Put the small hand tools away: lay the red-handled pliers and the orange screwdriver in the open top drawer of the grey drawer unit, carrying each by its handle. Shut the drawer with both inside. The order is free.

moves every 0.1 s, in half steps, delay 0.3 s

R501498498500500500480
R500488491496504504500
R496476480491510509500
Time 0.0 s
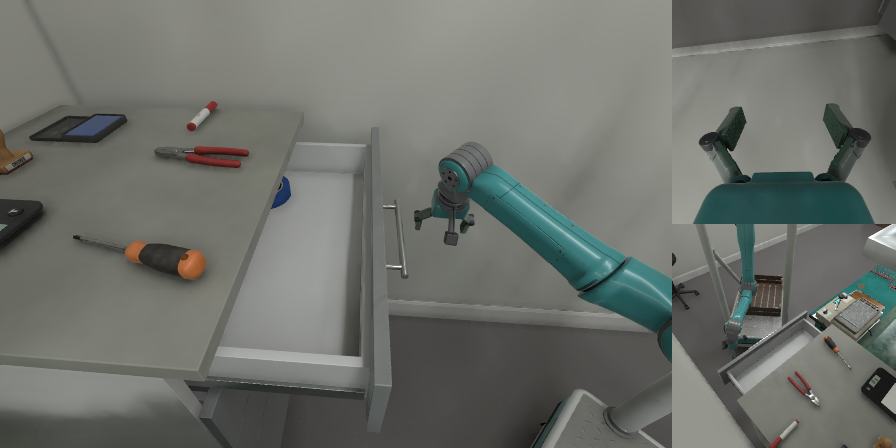C541 R567631395509594533401503517096

R492464471487516516500
R489456463483520521500
R489450459482522522500
R488448458481524524500
R487446460481524524500
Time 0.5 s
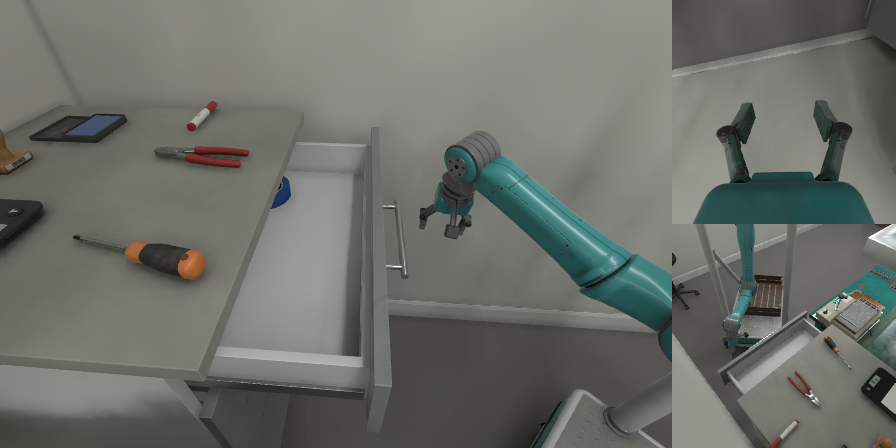C541 R566626390503597525403496525076

R484444461481522524500
R480444459482520527500
R479442458484522528500
R476440459484522528500
R472438461485522526500
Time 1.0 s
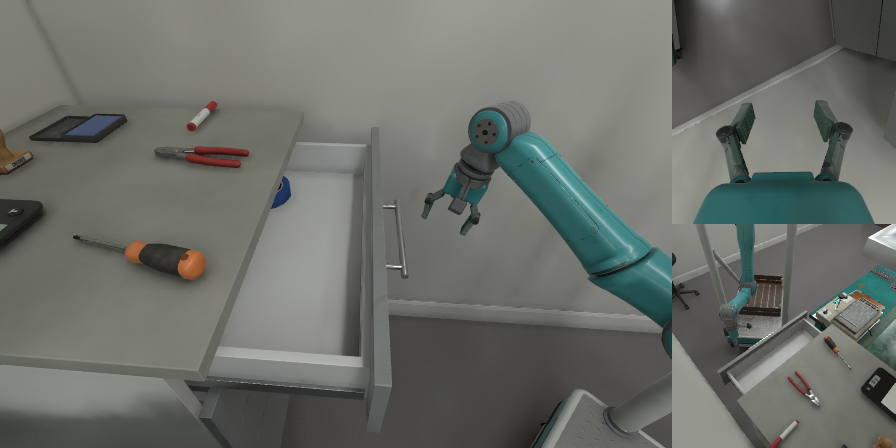C541 R561612379484598511414481547076

R467436463485522526500
R460434464485524526500
R449432468483524525500
R440428472482524522500
R430428478480526517500
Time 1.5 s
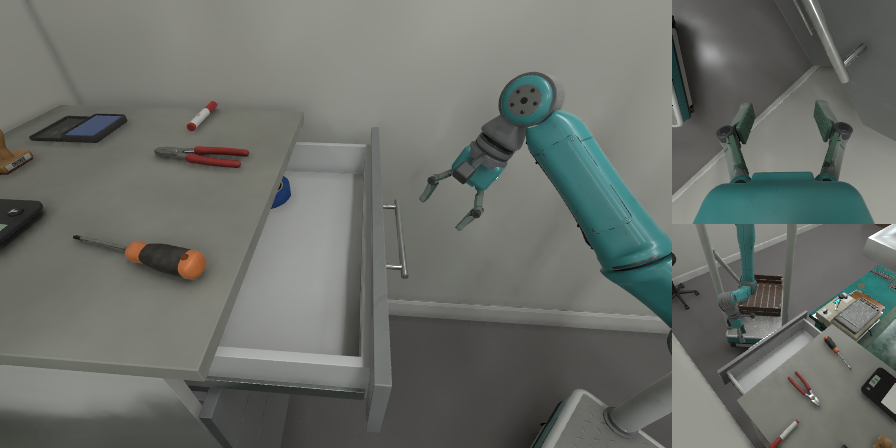C541 R553596369462592503432470567076

R422430486479526514500
R415436495481526511500
R410442502483526507500
R404448508484524505500
R402454511485524504500
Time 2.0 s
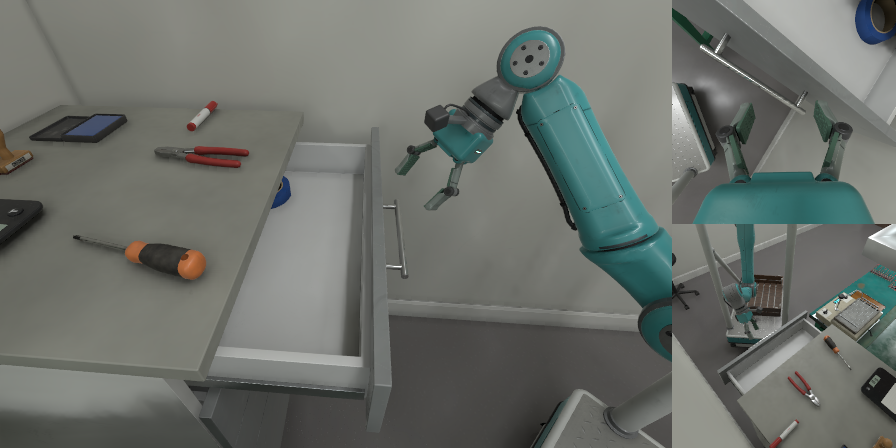C541 R535577363448585499456474586076

R403460514487522503500
R402464516489522504500
R399468519490522502500
R398474520491522500500
R399476523493522501500
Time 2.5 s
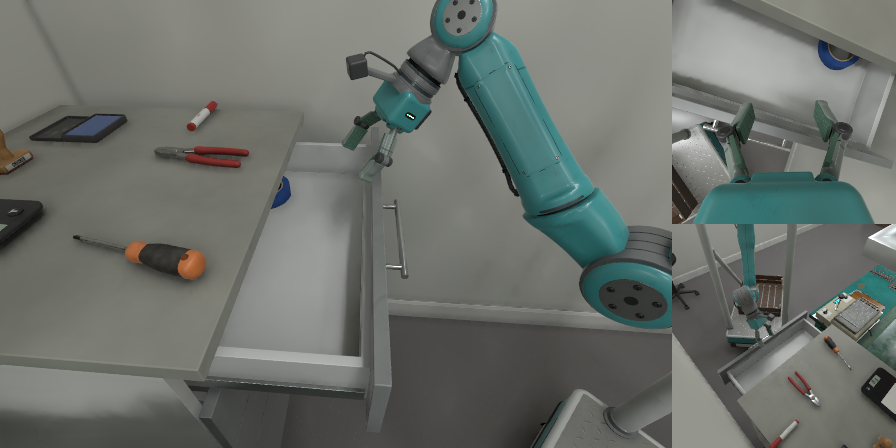C541 R508565366445584499477486596076

R399478523494522499500
R399480523494520499500
R400482526494520499500
R402484525496520500500
R403484523496518500500
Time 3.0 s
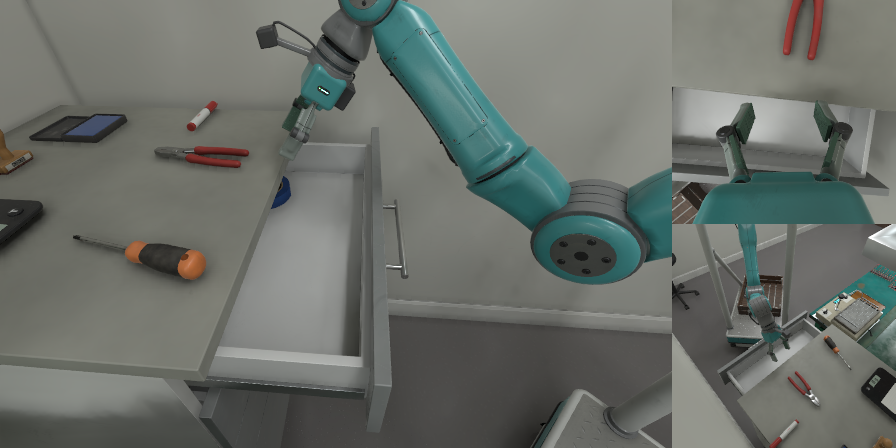C541 R480559372446584503497494600076

R416486520496516498500
R435488519498514499500
R461492512
R487498507501504503500
R501500503
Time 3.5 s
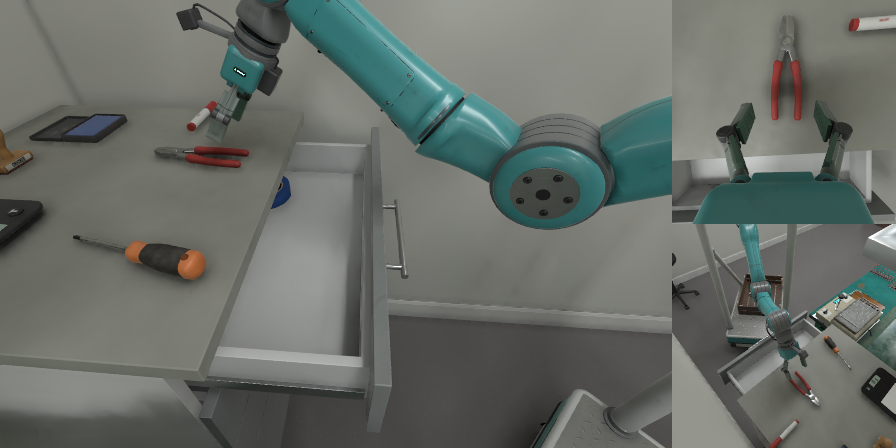C541 R454555378449586507514500599076

hold
hold
hold
R504496500
R505494503
hold
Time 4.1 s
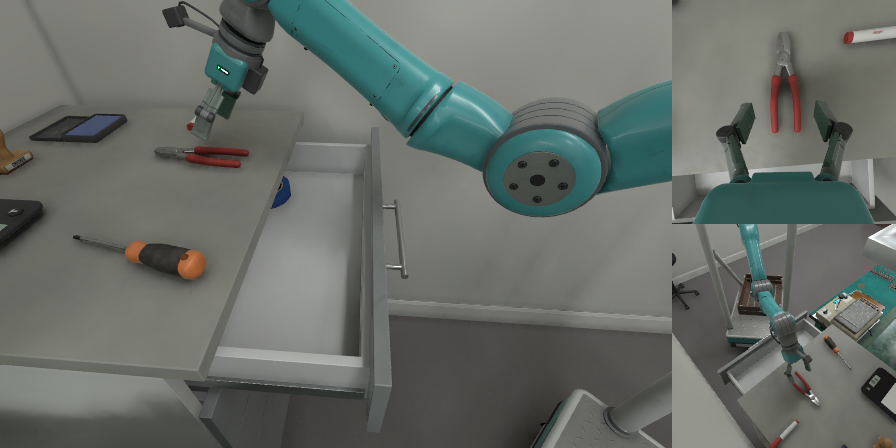C541 R450555379448585509516500599076

hold
hold
R496520500
R488542501
R486548502
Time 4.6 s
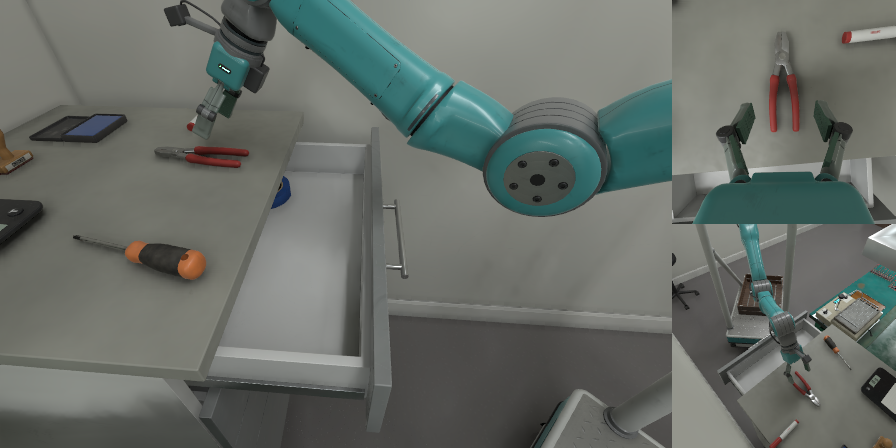C541 R451555379448585509517500599076

R487542503500500500500
R490534502
R494524499
R498510499
hold
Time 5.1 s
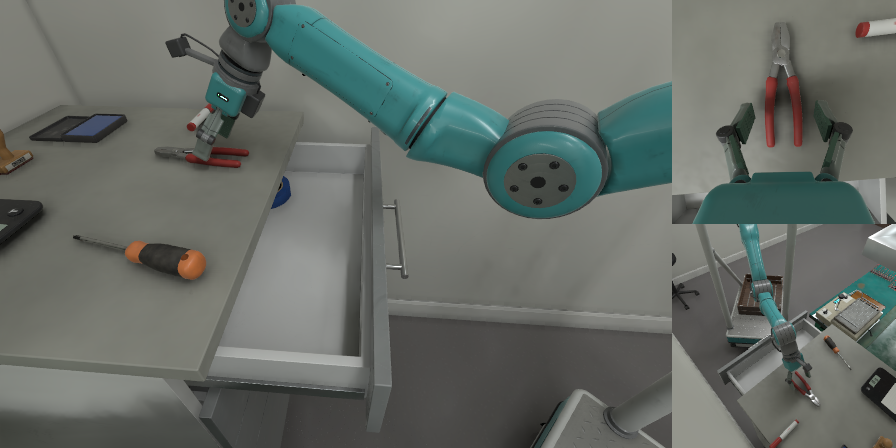C541 R447566380449585508516500599076

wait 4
R501496498
hold
R501496498
hold
hold
R503496499500500500460
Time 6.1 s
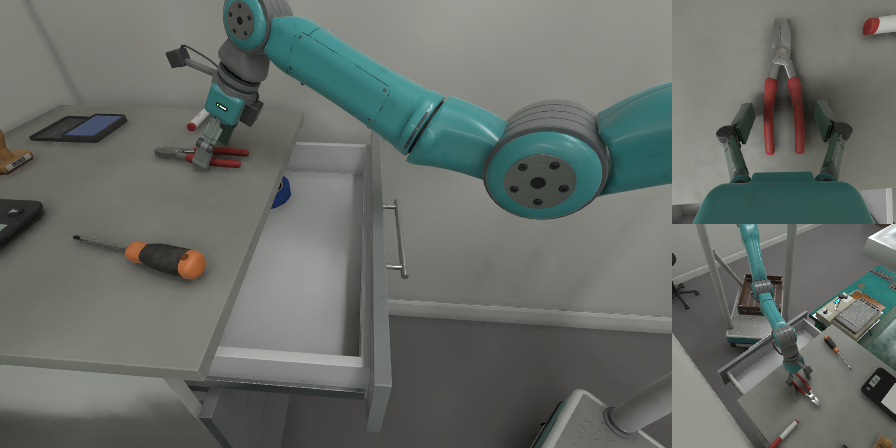C541 R446568380448585509516500599076

R503496499500500500460
R501496498500500500460
hold
R503498499500500500460
R503498499500500500460
R503498499500500500490
R503498499500500500490
R504486500500500500490
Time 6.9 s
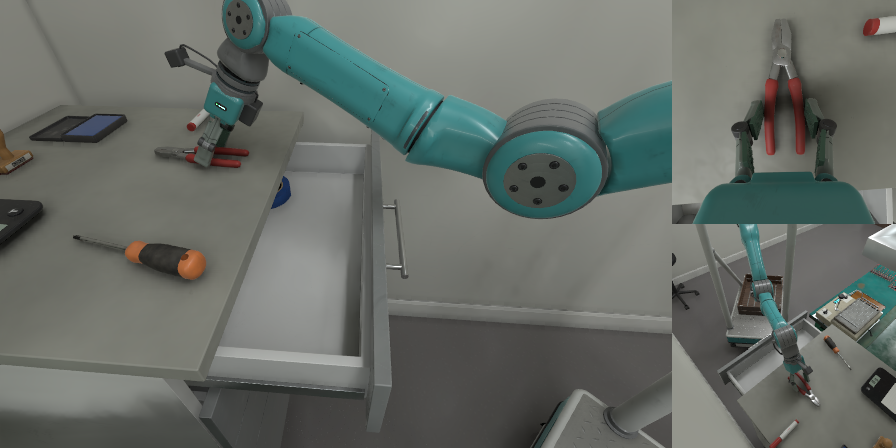C541 R446568380448585508516500599054

R505462498
R509438500
R515428501
R515442501
R509468500
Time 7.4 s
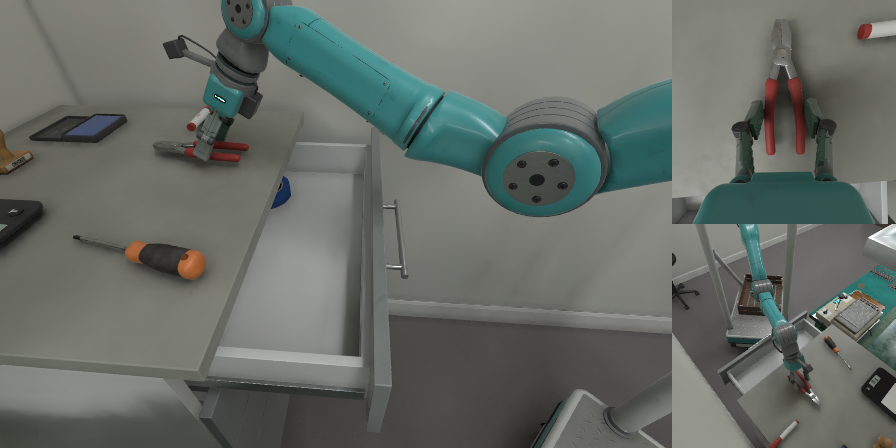C541 R447563379449585508516500599053

hold
hold
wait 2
R525496499502510501500
R547498501502522501500
R563502500499532502500
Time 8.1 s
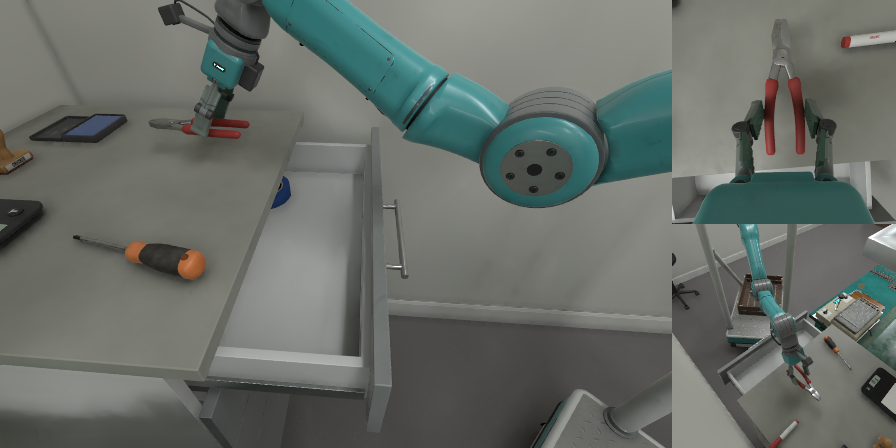C541 R449554380449585508516500599053

R572502500499536502500
R575502502500538500500
R575502502500540500500
R574502499500540500500
R575504497500538500500
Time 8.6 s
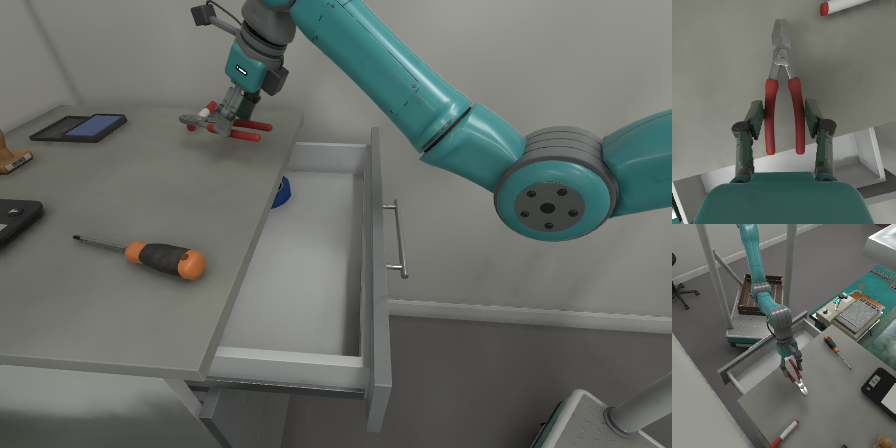C541 R461555380451585519537500593053

R574504499501538498500
R572506498501540498500
R569510497502540501500
R566514497502540501500
R560520501500540500500
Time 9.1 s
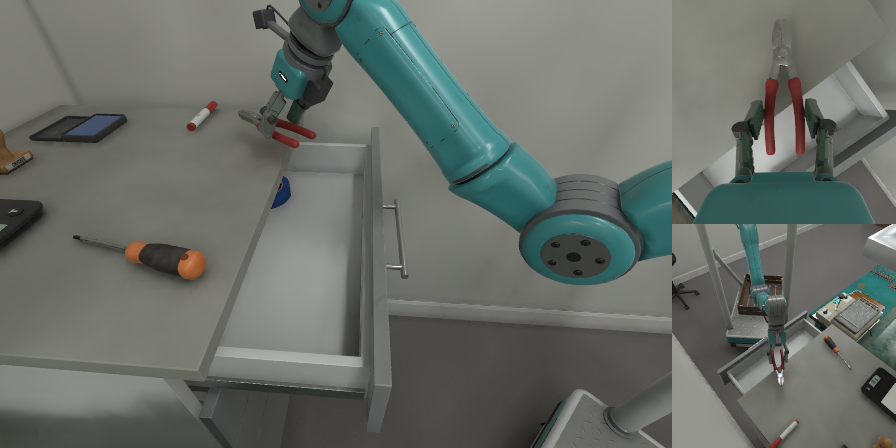C541 R480557380461585536567500574053

R550528503500538500500
R533540510500538500500
R519554516498538499500
R504574522498534499500
R495590522498530499500
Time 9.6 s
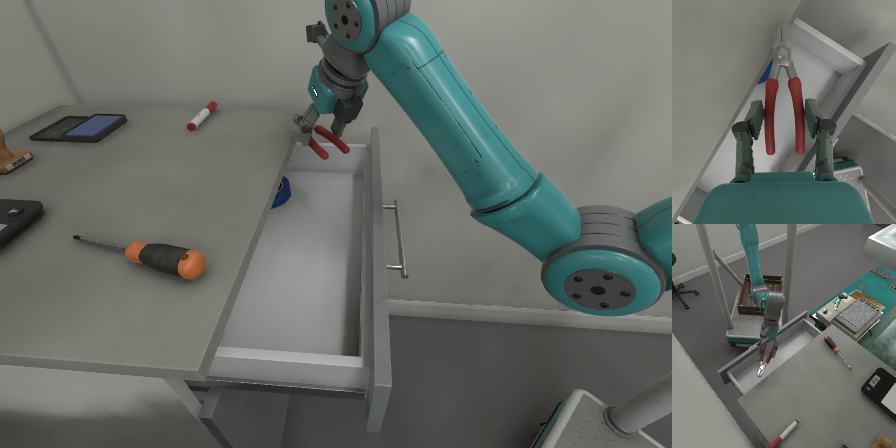C541 R497562381476584548590500545053

R494596517500520500500
R496594509499510502500
R499582502
R503566499
R501546498
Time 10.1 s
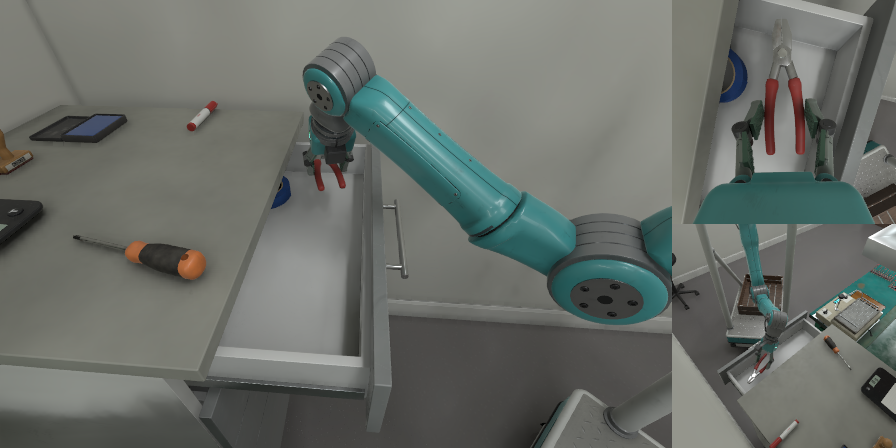C541 R498584386492585552599499517053

R501530498500500500500
R501512498
hold
hold
R503496499500500500517
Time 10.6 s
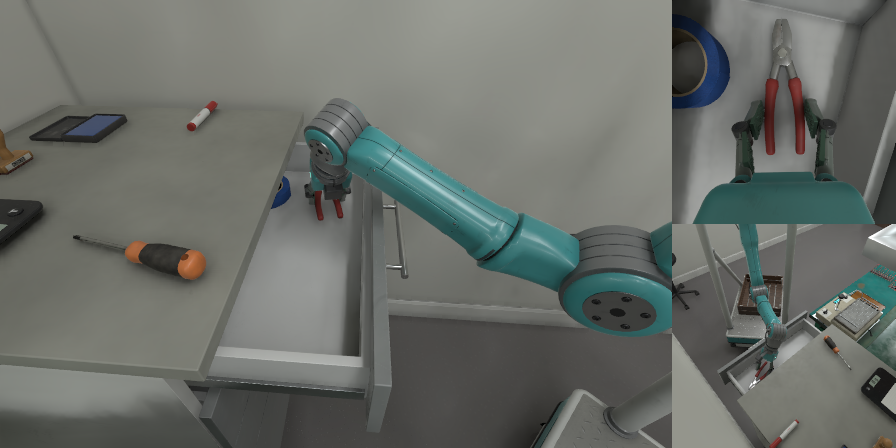C541 R497601387492585551599500515053

hold
hold
hold
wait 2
R501494498
R501468498
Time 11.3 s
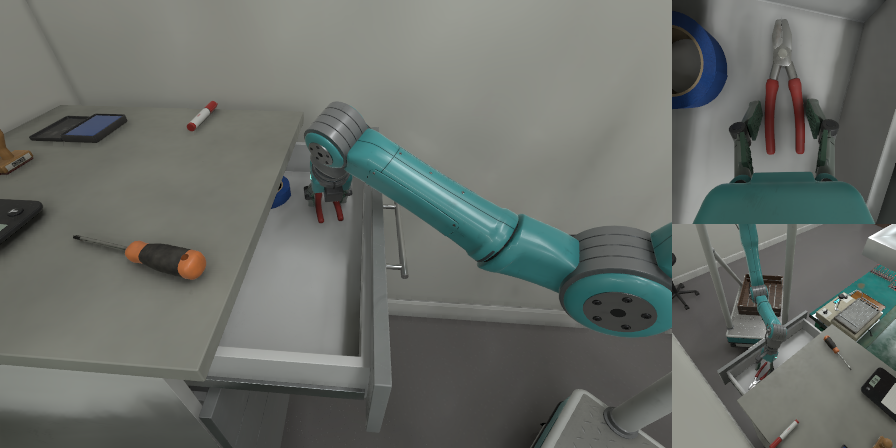C541 R497601387492586551599500515064

R504438497
R504414491502498501500
R507404481500494500500
R515412461499484502500
R521428437499476502500
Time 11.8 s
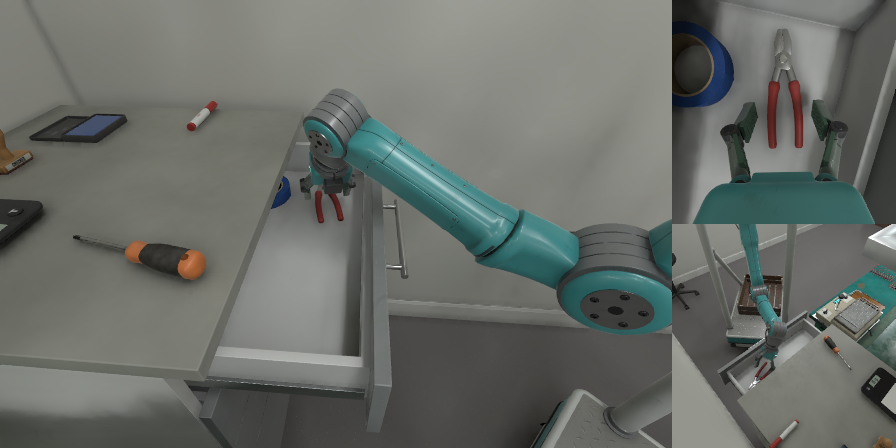C541 R497595386492585551599500515070

R518450420499470502500
R507466410498466504500
R489472407496464503500
R468470408497464501500
R453468411498466499500
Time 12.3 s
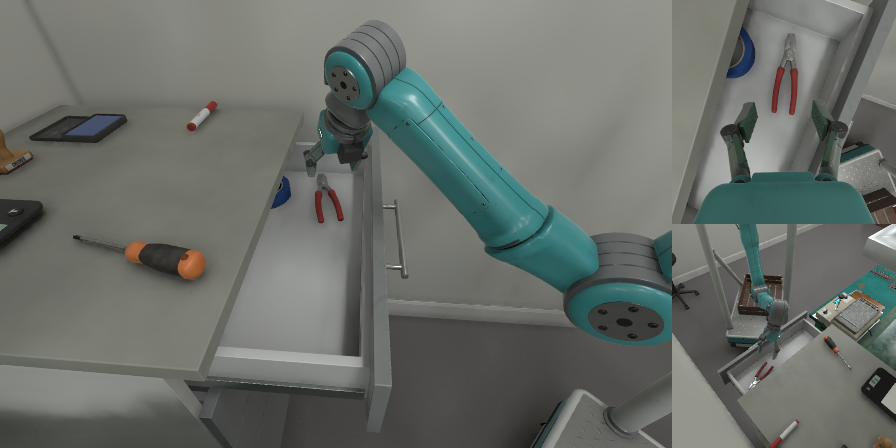C541 R501574373482585549595502532070

R444466416499466502500
R439464420499466502500
R437462421497466501500
R436462423498466499500
R435462425500466500500
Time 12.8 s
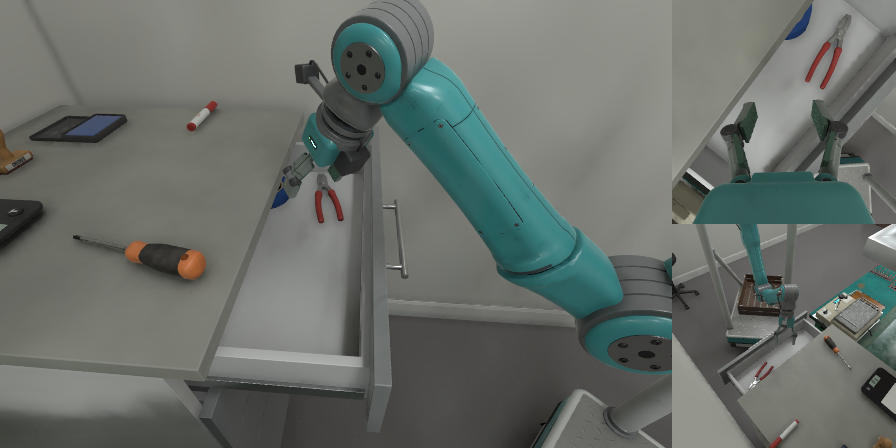C541 R492566350466585539579504561070

R432466426501466498500
R431470427501468498500
R429476431501468498500
R432484435502470496500
R444490447502476496500
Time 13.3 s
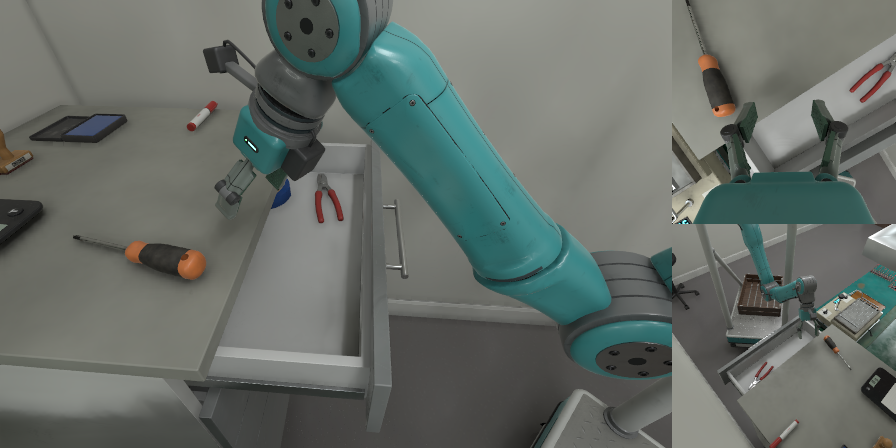C541 R473557329457586527557503582070

R459494461503482499500
R479496478500490500500
R495496493499496502500
hold
hold
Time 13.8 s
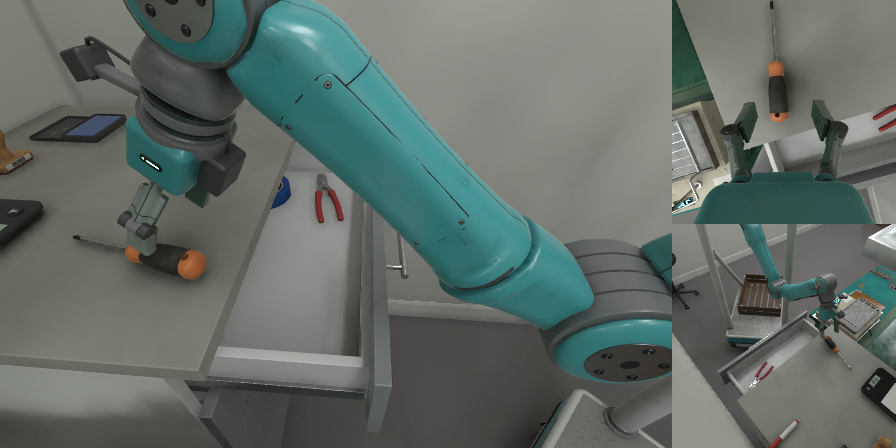C541 R456554313454587518535500594070

R504496500500500500500
R502500501500500500490
R494520504
R485542504500498500500
R485548504
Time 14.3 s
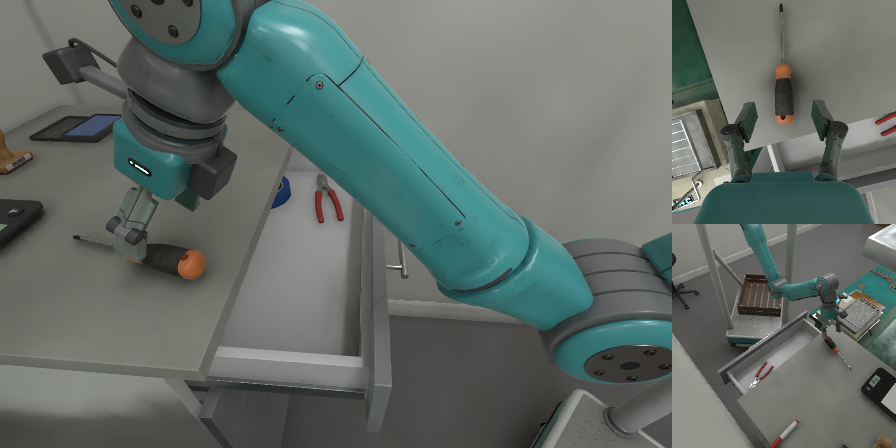C541 R456554312453587516533500594070

R487544504
R489534504
R495526502
R499512502
hold
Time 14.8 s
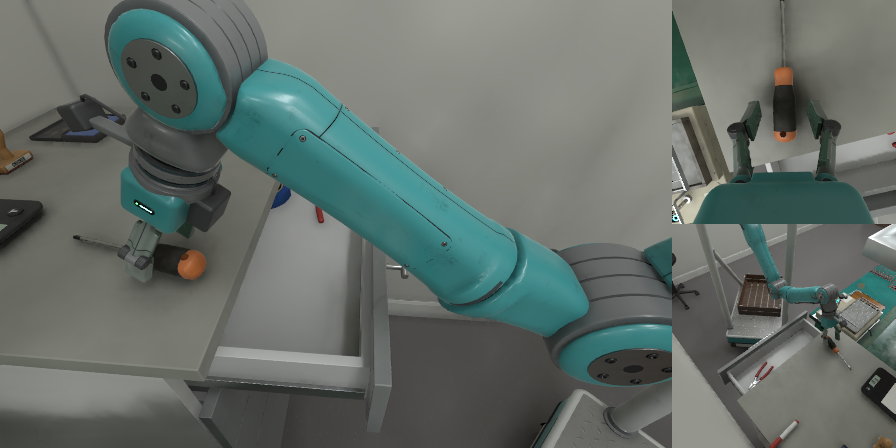C541 R451565313454587516532500595060

hold
hold
R503496499500500500460
R503496499500500500460
R503496499500500500460
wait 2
R503496499500500500460
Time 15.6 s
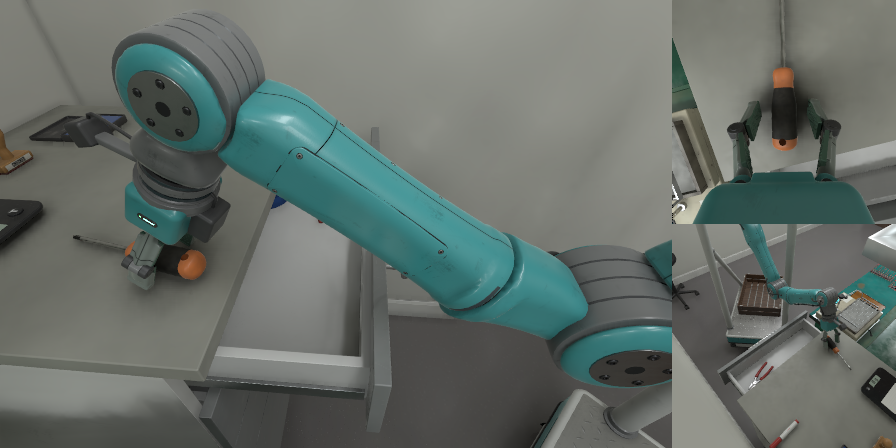C541 R451568314454587516532500595060

R503498499500500500467
hold
R502484501
R504462502
R507442504
